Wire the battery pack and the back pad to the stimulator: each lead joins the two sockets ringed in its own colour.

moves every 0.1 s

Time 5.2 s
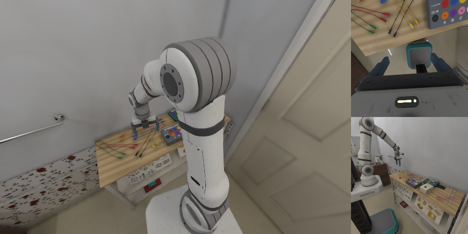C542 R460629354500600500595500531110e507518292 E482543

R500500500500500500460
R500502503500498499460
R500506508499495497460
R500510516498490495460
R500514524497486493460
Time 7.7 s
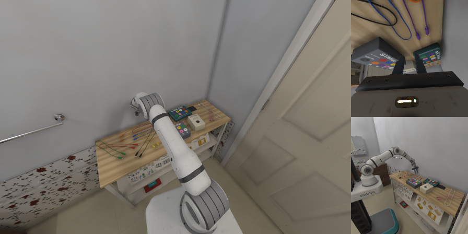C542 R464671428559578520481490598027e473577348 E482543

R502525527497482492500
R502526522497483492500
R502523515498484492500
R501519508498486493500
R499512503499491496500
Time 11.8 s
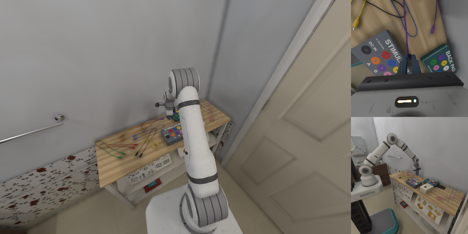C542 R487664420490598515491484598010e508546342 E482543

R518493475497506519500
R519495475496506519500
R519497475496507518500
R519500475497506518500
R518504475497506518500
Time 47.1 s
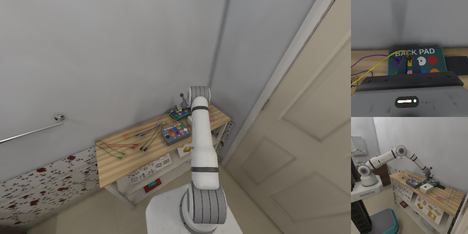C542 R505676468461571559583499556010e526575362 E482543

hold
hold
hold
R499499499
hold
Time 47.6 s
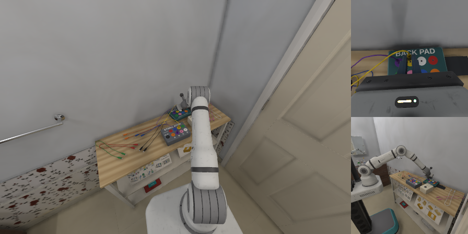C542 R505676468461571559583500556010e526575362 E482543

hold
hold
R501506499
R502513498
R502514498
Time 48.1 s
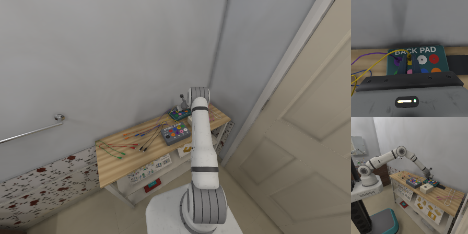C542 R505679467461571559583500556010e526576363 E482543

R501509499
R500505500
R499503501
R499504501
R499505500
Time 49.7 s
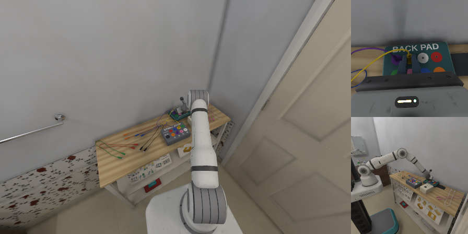C542 R505684468460570560583500556011e526581365 E482543

R500503499
R500502499
hold
hold
R500502499499500500510
R500502499499500500509
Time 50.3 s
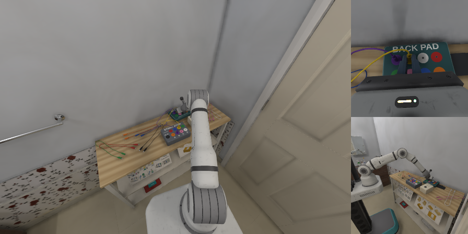C542 R505684468461570559583500556010e526580365 E482543

hold
hold
hold
hold
R502494496499500499500
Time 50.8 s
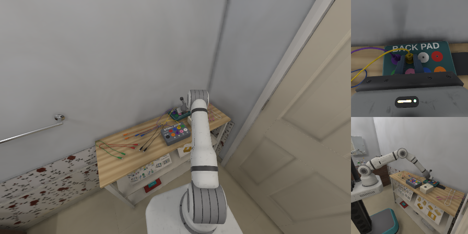C542 R505685468461571559583500556019e526581365 E482543

R507486490498499498500
R513474482497498496500
R517464477495497493500
R517455475494497492508
R516451476493497491500
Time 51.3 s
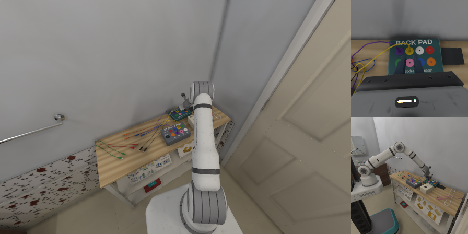C542 R511670459465578553581497559019e528565357 E482543

R514450477493497491500
R511449480492496491500
R503455480492496491500
R492467477493496491500
R480481473493497491500
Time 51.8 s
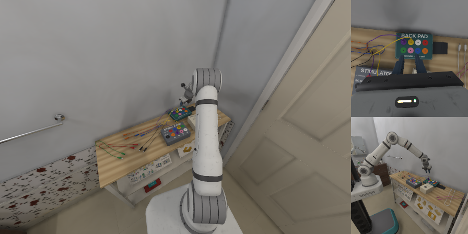C542 R515648449474587541577492564027e526547345 E482543

R472490470493497492500
R467495469493496492500
R464500468493496492500
R461503467492496491500
R459505467493497491500
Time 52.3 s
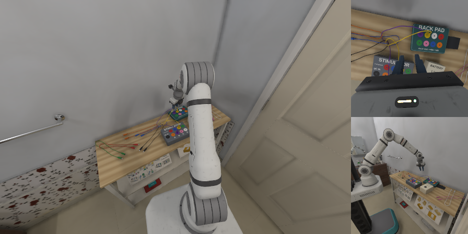C542 R497645431487595528570489570027e515540337 E482543

R458507466493497492500
R458507465493496492500
R458508465493496492500
R457509466493496492500
R456509466493497492500
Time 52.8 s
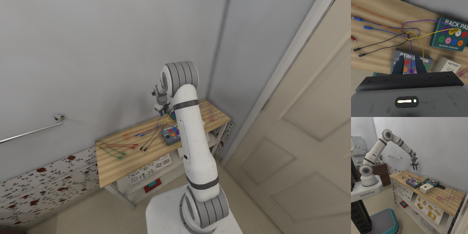C542 R477649415499599517565488575027e501539332 E482543

R456509466493497491500
R456509465493496491500
R456510465493496492500
R457510465493497492500
R457510465493497492500
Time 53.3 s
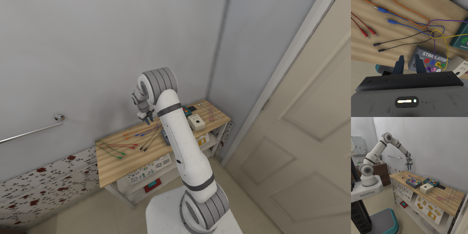C542 R452654396515599504557488581027e484544329 E482543

R456510466493496492500
R457510466493496492500
R458511466493497492500
R458511467493497492500
R459512468493497492500
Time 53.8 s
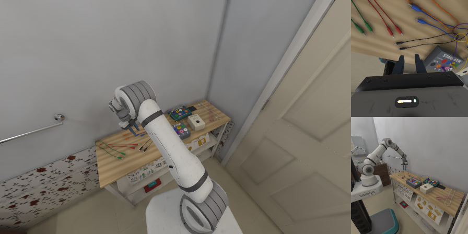C542 R429659378530595493551490586027e467554327 E482543

R461512469493496492500
R464514470493496492500
R466516473493497492500
R470519477493497492500
R476522481493496492500
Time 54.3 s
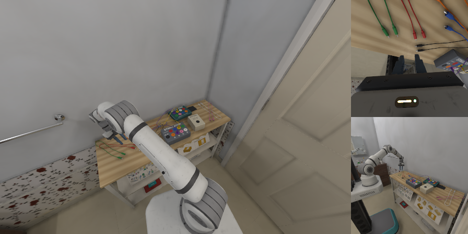C542 R410667364545588484544494590027e450573324 E482543

R483525485493496492500
R488526489493497492500
R492526493494497492500
R496525497495497493500
R499518499496498496500
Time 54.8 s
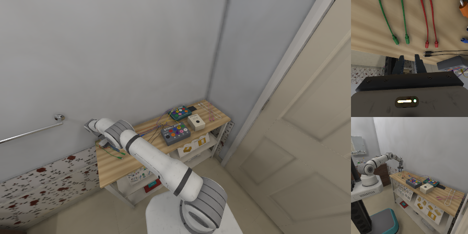C542 R404679359557579478538498592027e441598324 E482543

R500509500
hold
hold
hold
hold
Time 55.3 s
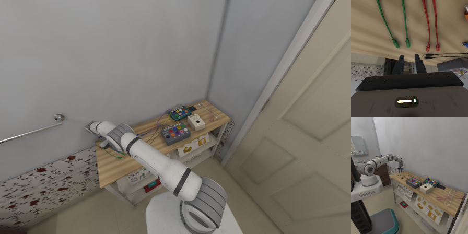C542 R404683359559577477537500593027e440601325 E482543

R500513500498500495500
R500525499497500491500
R501529499497500492500
R501520499
R502512499
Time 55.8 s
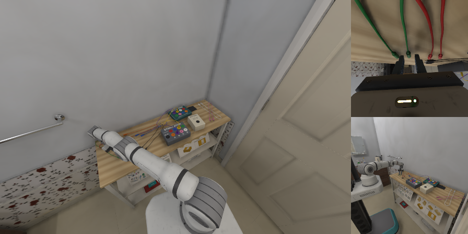C542 R404692359566571474537500593027e440624325 E482543

R500509499
hold
hold
R500501500
R500501500500500500472
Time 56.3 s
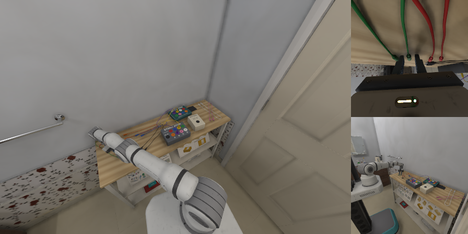C542 R404694359566571474537500593027e440628324 E482543

hold
hold
hold
hold
hold
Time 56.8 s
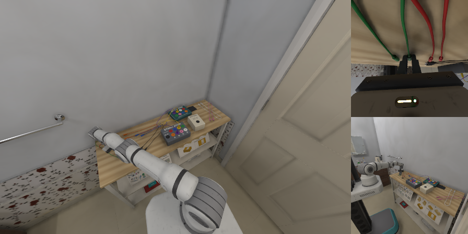C542 R404694359566571474537500593011e440628324 E482543

hold
hold
hold
R501492501502500503500
R503482504504501505500
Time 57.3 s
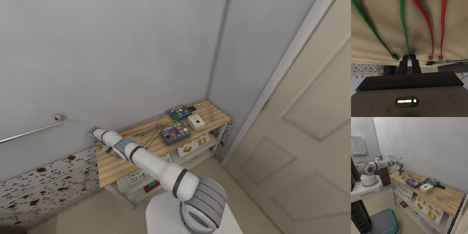C542 R405692359564573475537499593011e440623325 E482543

R510471510506502509500
R517468516507503512500
R525467524508504513500
R531470529509503513500
R534476533509503513500
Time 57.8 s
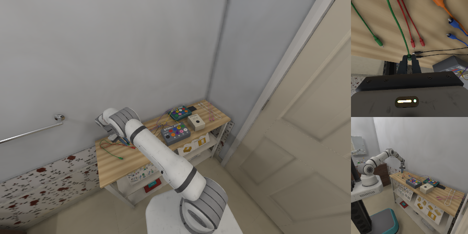C542 R416677370546587484543494590011e449582329 E482543

R536479534508503513500
R537483535508503512500
R537485536509503512500
R537487536509503513500
R537488536508504513500
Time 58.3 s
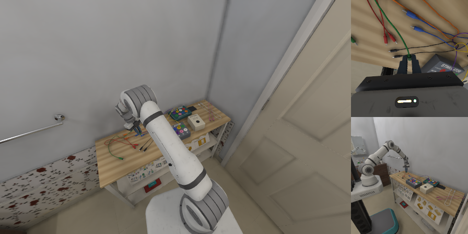C542 R433670387526596495549492587011e468559333 E482543

R538490537508504513500
R538492537509503512500
R538493537509503512500
R538494537509503513500
R538496537509503513500
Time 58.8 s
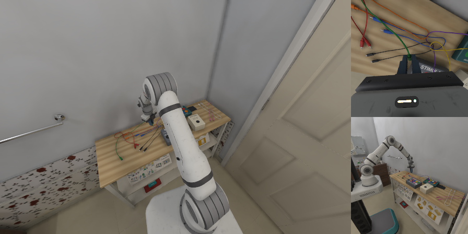C542 R455665408501599510557491582011e486550337 E482543

R538496537509503513500
R538497537509504512500
R539498537509504512500
R539500537509503513500
R539501537508503513500
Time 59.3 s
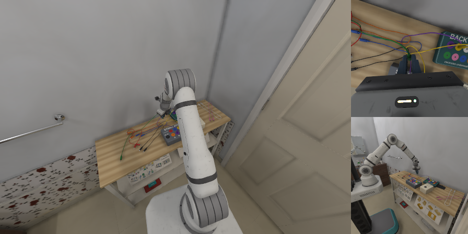C542 R476665427479594526563493577011e503548343 E482543

R539503537509503513500
R538504537509503513500
R538506537509504513500
R537508536509504513500
R534512533509503513500
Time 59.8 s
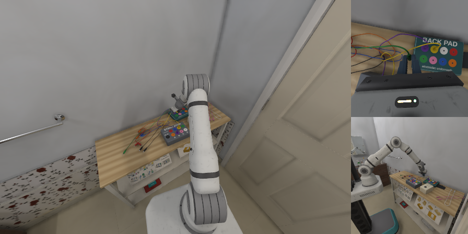C542 R495668445461582541569497572011e519556352 E482543

R530514529509503512500
R521516521508503511500
R512516513506502509500
R505510506504501505500
hold
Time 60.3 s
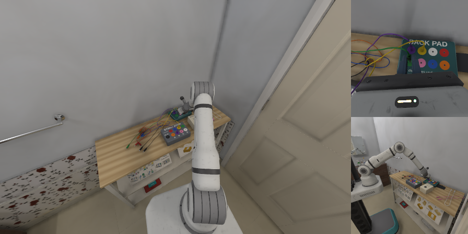C542 R503675453451571551572500569011e528567358 E482543

hold
hold
hold
hold
hold
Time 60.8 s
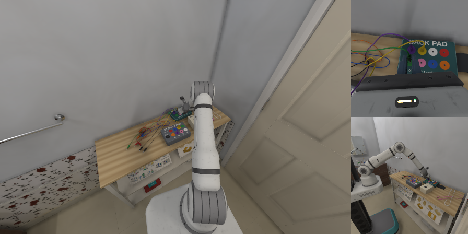C542 R503675453451571551572500569011e528567359 E482543

hold
hold
hold
hold
hold
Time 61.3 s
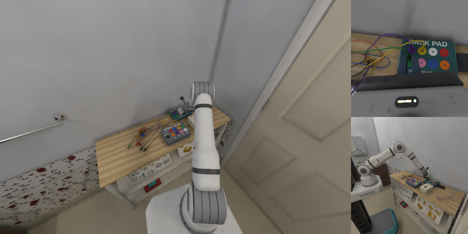C542 R503675453451571551572500569011e528567359 E482543

hold
hold
hold
hold
hold
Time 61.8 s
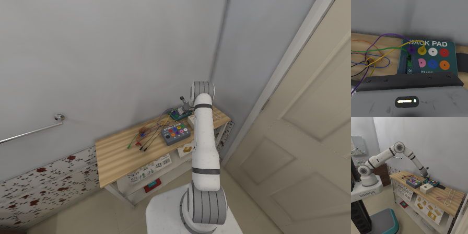C542 R503675453451571551572500569011e528567359 E482543

hold
R500508499
R500515498
R500515498
R501509500
